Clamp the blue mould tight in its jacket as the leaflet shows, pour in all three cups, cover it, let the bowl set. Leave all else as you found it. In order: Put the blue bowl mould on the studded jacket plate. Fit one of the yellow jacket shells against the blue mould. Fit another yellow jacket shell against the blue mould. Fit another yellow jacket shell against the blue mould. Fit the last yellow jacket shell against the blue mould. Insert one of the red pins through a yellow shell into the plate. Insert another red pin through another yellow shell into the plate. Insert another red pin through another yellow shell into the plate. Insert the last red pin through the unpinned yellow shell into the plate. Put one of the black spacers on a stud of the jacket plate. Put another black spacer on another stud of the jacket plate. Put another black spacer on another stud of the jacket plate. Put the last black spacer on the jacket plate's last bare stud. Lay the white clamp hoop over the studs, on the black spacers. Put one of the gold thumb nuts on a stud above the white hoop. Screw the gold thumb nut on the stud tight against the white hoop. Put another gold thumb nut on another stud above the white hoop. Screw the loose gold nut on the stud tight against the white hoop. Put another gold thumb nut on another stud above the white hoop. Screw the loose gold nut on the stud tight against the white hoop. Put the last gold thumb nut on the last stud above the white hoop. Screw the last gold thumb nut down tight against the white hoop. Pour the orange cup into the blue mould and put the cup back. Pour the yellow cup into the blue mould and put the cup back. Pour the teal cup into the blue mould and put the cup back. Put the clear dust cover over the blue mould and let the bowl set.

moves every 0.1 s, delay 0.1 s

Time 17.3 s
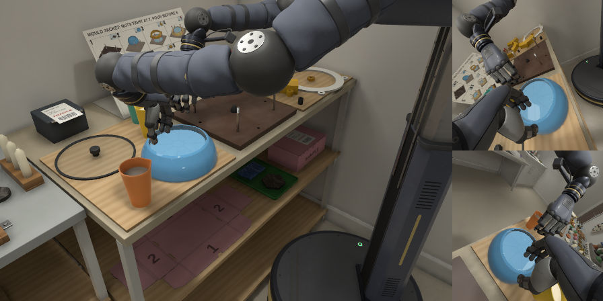C535 R472616474500600500463500407038t515521624i521573626m504573626r488574622l472576609e546568537 L457616436500600500464500407038t515480625i521427625m504426625r488426622l472424609e511550375

hold
hold
hold
hold
hold
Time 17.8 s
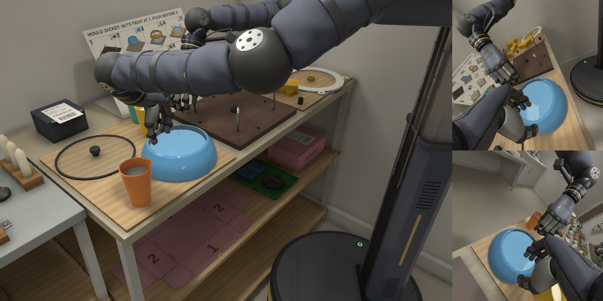C535 R472616474500600500463500407038t515521624i521573626m504573626r488574622l472576609e546568537 L457616436500600500463500407038t515480625i521427625m504426625r488426622l472424609e510550376

R500512500 L500511500
R500524500 L500523500
R500528500 L500527500
R499525501 L499526501
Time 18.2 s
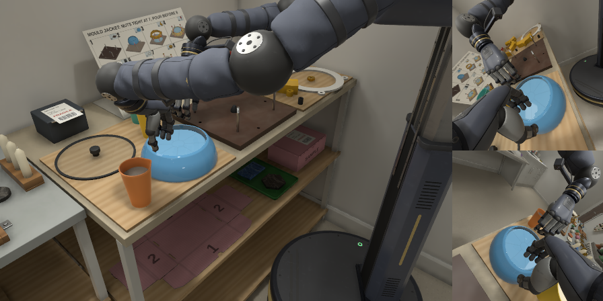C535 R472621474500600500463500407038t515521624i521573626m504573626r488574622l472576609e547569536 L457621436501600500463500407038t515480625i521427625m504426625r488426622l472424609e510551379

R500522501 L500523501
R500518500 L500517500
R500510500 L500509499
L500503500
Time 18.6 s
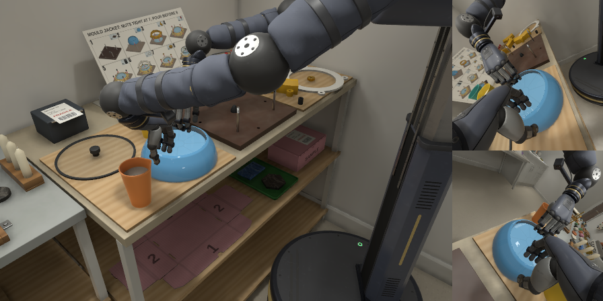C535 R472632474500600500463500407038t515521624i521573626m504573626r488574622l472576609e548571533 L457632436501600500463500407038t515480625i521427625m504426625r488426622l472424609e510554385

hold
Rt500504500i500494500m500495500r500495500l500496500 Lt500495500i500504500m500504500r500504500l500504500
Rt500505500i500493500m500494500l500495500 Lr500505500l500505500
Rt500505500i500493499r500495500l500495500 Lt500495500i500505500m500504500r500505500l500505500
Rt500504500i500493499m500494499r500495500l500495500 Lt500495500i500505500m500504500r500505500l500505500
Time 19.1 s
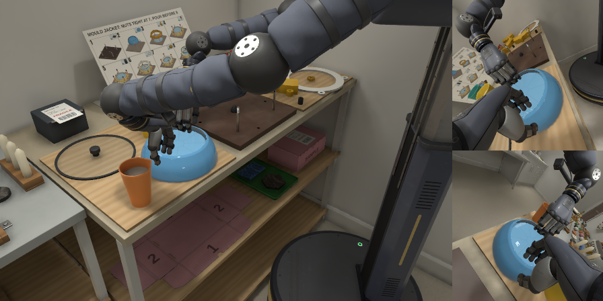C535 R472632474500600500463500407033t515522624i521570626m504571626r488572622l472574609e548571532 L457632436500600500463500407034t515477625i521429625m504428625r488428622l472426609e510554386

Rt500504500i500494500m500494500r500495500l500495500 Lt500496500i500505500m500504500r500505500l500505500
Rt500504500m500495500r500495500l500495500 Lt500495500i500505500m500504500r500505500l500505500
Rt500504500i500496500m500495500r500494500l500495500 Lt500496500i500505500m500504500r500505500l500505500
Rt500504500i500494500m500495500r500494500l500495500 Lt500496500i500505500m500504500r500505500l500505500
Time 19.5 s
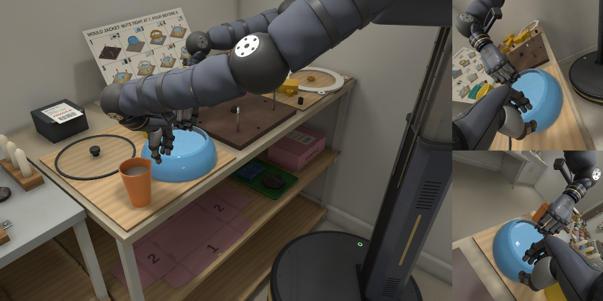C535 R472632474500600500463500407019t515528624i521561626m504563626r488565622l472567609e548571532 L457632436500600500463500407021t515471625i521436625m504434625r488435622l472433609e510554386

Rt500504500m500495500r500494500l500495500 Lt500495500i500505500m500504500r500505500l500505500
Rt500505500i500494500m500495500r500494500l500495500 Lt500495500i500505500m500504500r500505500l500505500
Rt500505500i500494500m500495500r500494500l500495500 Lt500495500i500505500m500504500r500505500l500505500
Rt500505500m500495500r500500499l500495500 Lt499495500i500505500m500505500r500505500l500505500
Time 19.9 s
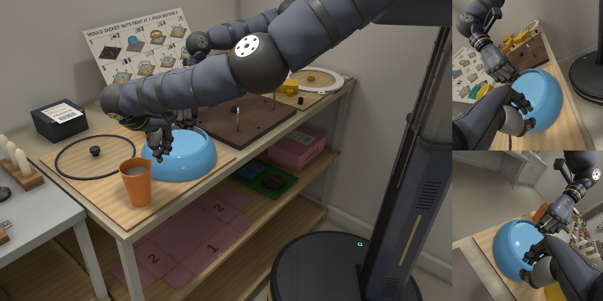C535 R472632474500600500463500407008t515533624i521555626m504557626r487558622l472560609e548571532 L457632436500600500463500407010t516465625i521442625m504439625r488441622l472440609e510554386

Rt500505500i500498499m500495500r500501499l501495500 Lt499500500i500505500m500505500r500501500l501505500
R501501501t500501500i500496499m500499500r500498499l501494500 Li500505500m500505500l501504500
Rt501513495i499490496m500496497r500498499l500493500 Lt500500499m500505500
Rt503525489i498483493m501492495r500497499l500495500 Li500502499m500505500
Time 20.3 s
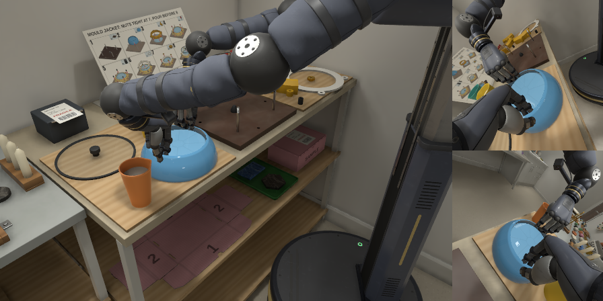C535 R472632474500600500463500407002t515537625i521553626m504554627r487557622l473554609e548571532 L457632436500600500463500407004t515465625i521447626m504445625r487443622l473446609e510554386

Rt504533483i498478490m501489494r501496498 Lt501490497i500505498m500501499r500502499l500504500
Rt504531484 Lt502477492i499511495m500503497r500504499
Ri501478489 Lt504467484i498517492m500507495r500505498
Rm500489494r500497499 Lt504466483i498519491m501509495r501505498
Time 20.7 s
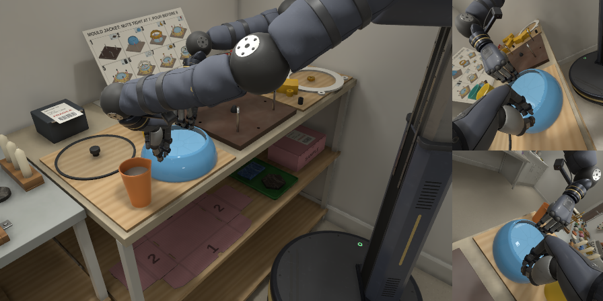C535 R472632474500600500463500407000t515540623i519552626m505553625r488555621l472549609e548571532 L457632436500600500463500407000t515462624i521448626m504446625r487444622l472449609e510554386

Lr501506498
Lt504468484i497520490r501505498
L500500501500500500500
Lt505469484
hold
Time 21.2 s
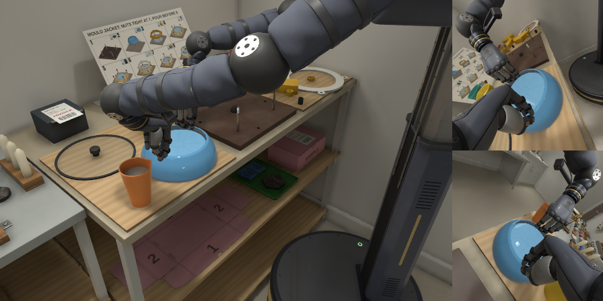C535 R472632474499600500463500407000t515540623i521552626m503553625r488555621l472549609e548571532 L457632436500600500463500407000t515460624i521449625m505446625r488445621l473450609e510554386

R500499501 L500498500
R500488501 L500488500
R500475501 L500475500
R500463500 L500463500e498488477
R501457500 L501457500e497484476
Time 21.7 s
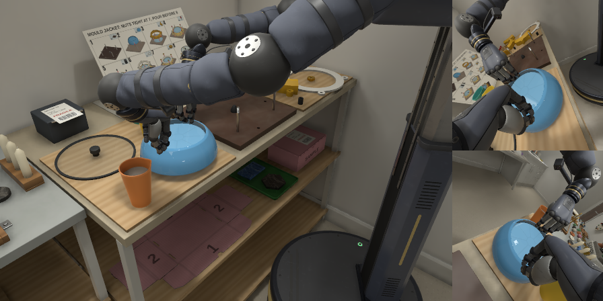C535 R472625474500600500463500407000t515540623i521552626m503553625r488555621l472549609e548570534 L457625436500600500463500407000t515460624i521448626m505446625r488446621l473450609e511553382

R503455504 L503455503
R506458510 L506457510
R514467523 L514467523
R522478536 L522478535
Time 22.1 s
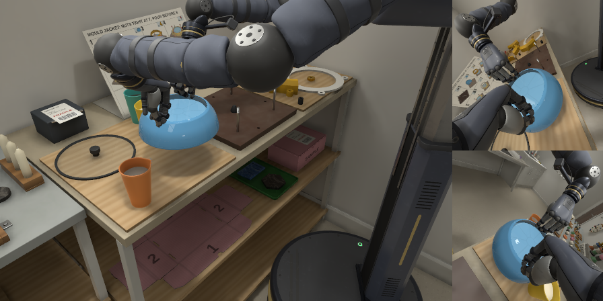C535 R474606477499600500463500407000t515540623i521552626m503553625r488555621l472549609e546567541 L459606439500600500463500407000t515460624i521449626m505446625r488446621l473450609e509547373

R527490544 L527488543
R528497547 L528495546
R529500547 L529500547e498505517
R529500546 L528501546
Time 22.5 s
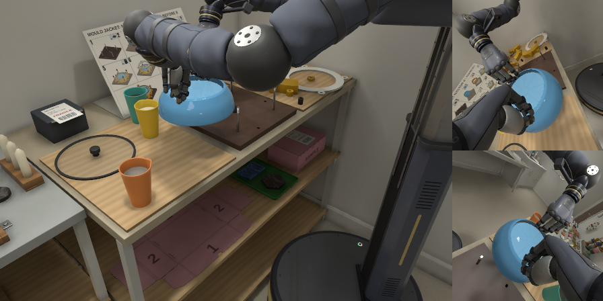C535 R486602496499600500463500407000t515540623i521552626m503553625r488555621l472549609e558565556 L470602458500600500463500407000t515460624i521448626m505446625r488446621l473450609e509548376

R528500546 L528500546
R528500546 L529500546
R529500547 L529500546
R529500547 L529500546
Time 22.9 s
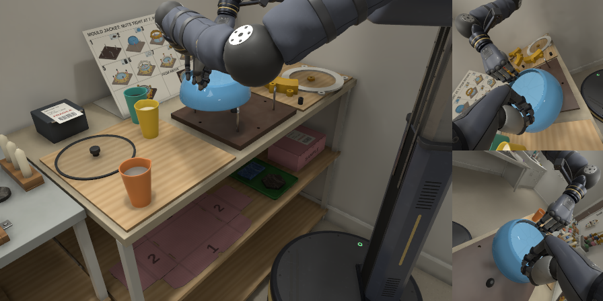C535 R498602516499600500463500407000t515540623i521552626m503553625r488555621l472549609e574560570 L483602478500600500463500407000t515460624i521448626m505446625r488446621l473450609e508551386

R528501546 L528501546
R526505543 L526505543e501504532
R519514531 L519515531t504470485m500510495r500503499e504506525
R511523518 L511524518e507509517
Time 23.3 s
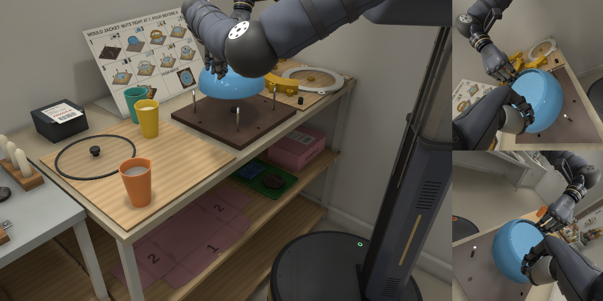C535 R510604535499600500463500407000t515540623i521552626m503553625r488555621l472549609e590550580 L495604497500600500463500407000t515460624i521448626m505446625r488446621l473450609e509553400

R505527508 L505527507
R501524501 L500525501
R500514499 L499516499
hold
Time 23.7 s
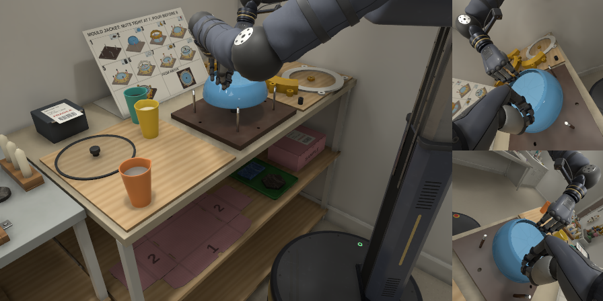C535 R512614538500600500463500407000t515540623i521552626m503553625r488555621l472549609e593551580 L496613500500600500463500407000t515460624i521448626m505446625r488446621l473450609e512557405

R501499500500500500500t503530485m502488494
R500499500
R500499500
hold
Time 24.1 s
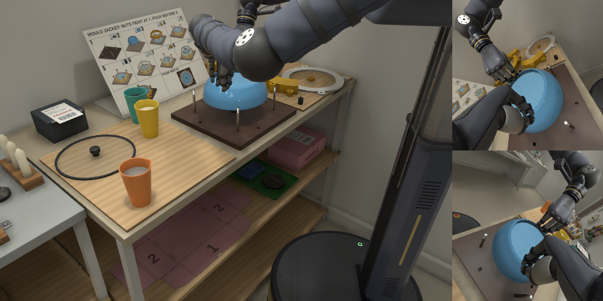C535 R512615538500600500463500407000t515540623i521552626m505553625r488555621l472549609e593552579 L496615500500600500463500407000t515460624i521448626m505446625r488446621l473450609e512558406

hold
hold
R500508500 L500508499
R499516500 L499516499
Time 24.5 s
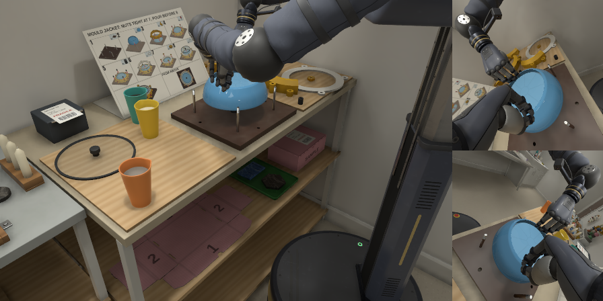C535 R512615538500600500463500407000t515540623i521552626m505553625r488555621l472549609e593552579 L496615500500600500463500407000t515460624i521448626m505446625r488445621l473450609e512558406

R499518500 L499518499
R500516500 L499516500
R501515500 L500515500
R501514500 L501514499t505470485m499510494
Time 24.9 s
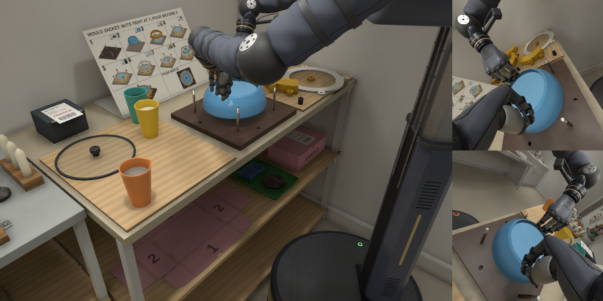C535 R511623538500600500463500407000t515540623i521552626m505553625r488555621l472549609e592555577 L496623500500600500463500407000t515460624i521449626m505446625r488446621l473450609e514560407

R501512499 L501511499
R500509499 L500510499
R500509500 L500509500
R501510500 L500510499
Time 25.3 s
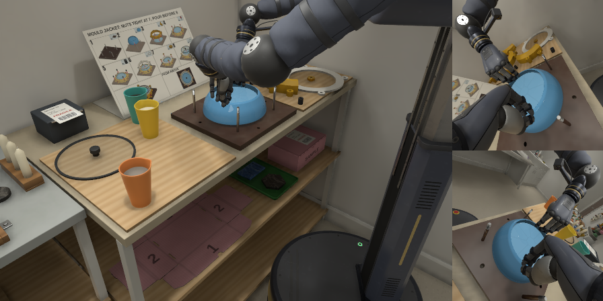C535 R511628538500600500463500407000t515540624i521552626m505552625r488555621l472549609e591558575 L496628500500600500463500407000t515460624i521449625m503446625r488446621l473450609e516562409

R501512499 L501512499
R501513500i498478490r500499500 L500513500
R500513501 L499512500r500501500
Rt504532483i498479490m499491495 Lt505467483i498518491m502507497r500502500
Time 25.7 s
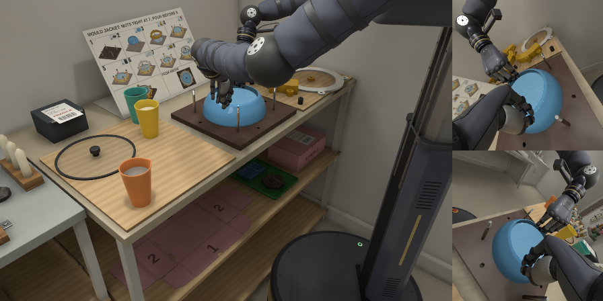C535 R511629538498600501463500407000t515539624i521551626m505552625r488554620l472549609e591559574 L496629500499600501463501407000t515461624i521449625m503447624r488446620l473450609e517562410

hold
R501513501
R501512501
R501508501 L499508500
R501504501t503525489i498484493m501493496 L499504500t503475489i499514494m500506497r500501500
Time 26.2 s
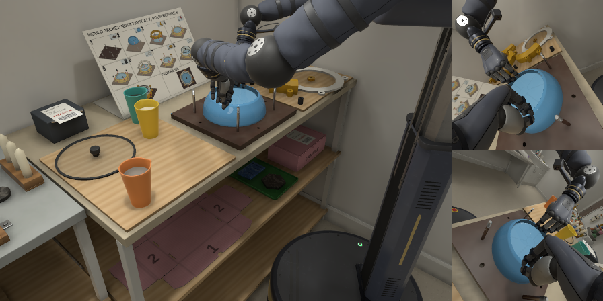C535 R511629538498600501463500407000t515539623i521551626m503552625r488554620l472549609e591559574 L496629500499600501463501407000t515461624i521449625m505447625r488446620l473450609e517562410

R501503501t501509497i499494498m501497499 L499503500t501491497i500505498m500502499
R501502501t500499500i499500500m500501500r500501500l500501500 L499502500t500501500i500499500m500499500r500499500l500499500
Rt500498500i499501500m500502500r500503500l500503500 Lt500502500i500498500m500498500r500498500l500497500
Rt500497500i500503500m499503500r500504500l500504500 Lt500503500i500497500m500497500r500496500l500496500
